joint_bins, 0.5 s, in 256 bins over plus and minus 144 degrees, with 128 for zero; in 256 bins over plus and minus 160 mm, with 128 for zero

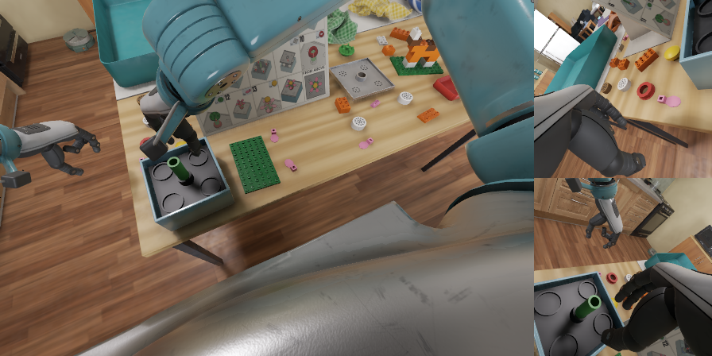R joints 114 21 -99 124 63 -70 80, 420 17 181, -1 0 -100, 86 51 -1, 42, tips 15 18 125, 24 75 126, 6 75 125. L joints 59 53 -50 103 63 -63 0, 555 246 80, 6 7 -100, -78 63 0, 30, tips 15 -16 124, 15 -78 126, 7 -43 74. Torso joints 256. Base. Camera 147 -26 490, 42 -19 -89, -41 -91 0

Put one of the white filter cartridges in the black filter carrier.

127 148 122 140 122 133 121 112 128 128 128 128 128 128 128 128 128 137 109 123 110 117 125 133 80 128 128 128 128 128 128 128 128 128 126 128 128 128
